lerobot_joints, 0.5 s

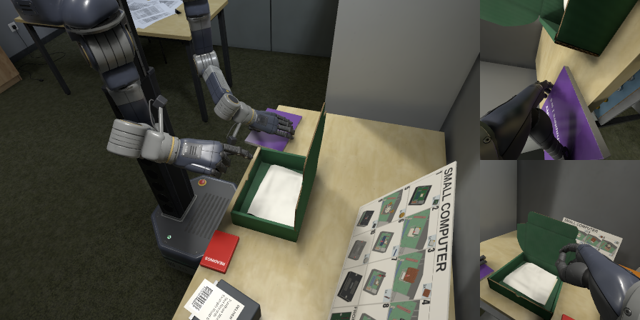R joints 33 5 18 124 57 -102 -24, 379 -271 241, 22 44 -87, 96 8 28, 0, tips 33 78 94, 28 109 121, 6 40 64, -10 38 59, -22 37 54. L joints -60 -2 9 89 -49 -86 45, 367 108 4, -1 54 -84, -100 -5 -2, 96, tips 8 33 109, 20 -128 110, 3 -126 112, -12 -120 114, -29 -117 93. Torso joints 661. Base. Camera 647 -709 786, -32 61 -73, 92 38 -9
{"right_j1.pos": 32.5, "right_j2.pos": 5.3, "right_j3.pos": 18.2, "right_j4.pos": 123.7, "right_j5.pos": 57.0, "right_j6.pos": -102.3, "right_j7.pos": -23.5, "right_grip.pos": 0, "right_thumb_x.pos": 33.0, "right_thumb_y.pos": 78.2, "right_thumb_z.pos": 94.2, "right_index_x.pos": 28.5, "right_index_y.pos": 109.4, "right_index_z.pos": 121.0, "right_middle_x.pos": 5.6, "right_middle_y.pos": 40.1, "right_middle_z.pos": 63.7, "right_ring_x.pos": -10.0, "right_ring_y.pos": 37.9, "right_ring_z.pos": 58.9, "right_little_x.pos": -22.0, "right_little_y.pos": 37.2, "right_little_z.pos": 54.5, "left_j1.pos": -59.5, "left_j2.pos": -2.2, "left_j3.pos": 9.2, "left_j4.pos": 88.6, "left_j5.pos": -48.7, "left_j6.pos": -86.2, "left_j7.pos": 45.4, "left_grip.pos": 100, "left_thumb_x.pos": 7.9, "left_thumb_y.pos": 32.9, "left_thumb_z.pos": 108.8, "left_index_x.pos": 20.4, "left_index_y.pos": -127.9, "left_index_z.pos": 109.6, "left_middle_x.pos": 3.0, "left_middle_y.pos": -125.6, "left_middle_z.pos": 112.0, "left_ring_x.pos": -12.2, "left_ring_y.pos": -119.5, "left_ring_z.pos": 113.8, "left_little_x.pos": -28.5, "left_little_y.pos": -116.6, "left_little_z.pos": 92.7, "t1.pos": 660.7, "forward.pos": 0.0, "left.pos": 0.0, "turn_left.pos": 0.0}

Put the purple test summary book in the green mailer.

{"right_j1.pos": 32.5, "right_j2.pos": 5.3, "right_j3.pos": 18.2, "right_j4.pos": 123.7, "right_j5.pos": 57.0, "right_j6.pos": -102.3, "right_j7.pos": -23.4, "right_grip.pos": 0, "right_thumb_x.pos": 33.0, "right_thumb_y.pos": 78.1, "right_thumb_z.pos": 94.2, "right_index_x.pos": 28.1, "right_index_y.pos": 109.6, "right_index_z.pos": 121.3, "right_middle_x.pos": 5.6, "right_middle_y.pos": 40.1, "right_middle_z.pos": 63.6, "right_ring_x.pos": -9.7, "right_ring_y.pos": 37.5, "right_ring_z.pos": 59.5, "right_little_x.pos": -21.3, "right_little_y.pos": 37.3, "right_little_z.pos": 54.5, "left_j1.pos": -59.8, "left_j2.pos": -2.2, "left_j3.pos": 8.7, "left_j4.pos": 88.1, "left_j5.pos": -48.8, "left_j6.pos": -87.3, "left_j7.pos": 47.2, "left_grip.pos": 100, "left_thumb_x.pos": 8.0, "left_thumb_y.pos": 36.2, "left_thumb_z.pos": 105.9, "left_index_x.pos": 20.4, "left_index_y.pos": -131.3, "left_index_z.pos": 106.4, "left_middle_x.pos": 3.0, "left_middle_y.pos": -130.0, "left_middle_z.pos": 109.1, "left_ring_x.pos": -12.2, "left_ring_y.pos": -123.7, "left_ring_z.pos": 110.7, "left_little_x.pos": -29.5, "left_little_y.pos": -119.7, "left_little_z.pos": 89.6, "t1.pos": 660.4, "forward.pos": 0.0, "left.pos": -0.1, "turn_left.pos": 0.0}
